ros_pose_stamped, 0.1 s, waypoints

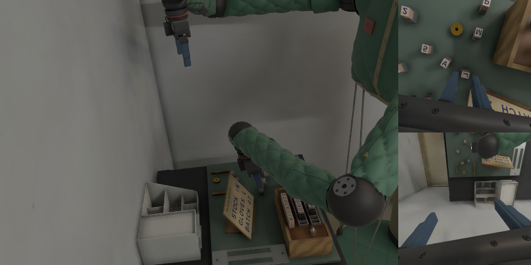R 746 -132 528, 0 0 -100, 0 100 0, 110. L 570 3 68, -22 4 -98, 18 98 0, 25. Camera 904 1076 961, -12 -85 -51, -97 21 -13
right_pose: {position: {x: 0.7456, y: -0.1316, z: 0.5277}, orientation: {x: 0.000, y: -1.000, z: 0.000, w: 0.001}}
right_gripper: {position: 0.1100}
left_pose: {position: {x: 0.5701, y: 0.0031, z: 0.0677}, orientation: {x: -0.088, y: -0.990, z: -0.009, w: 0.110}}
left_gripper: {position: 0.0251}

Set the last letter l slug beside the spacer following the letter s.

right_pose: {position: {x: 0.7464, y: -0.1314, z: 0.5284}, orientation: {x: 0.001, y: -1.000, z: 0.001, w: 0.001}}
left_pose: {position: {x: 0.5701, y: 0.0036, z: 0.0659}, orientation: {x: -0.088, y: -0.990, z: -0.010, w: 0.111}}
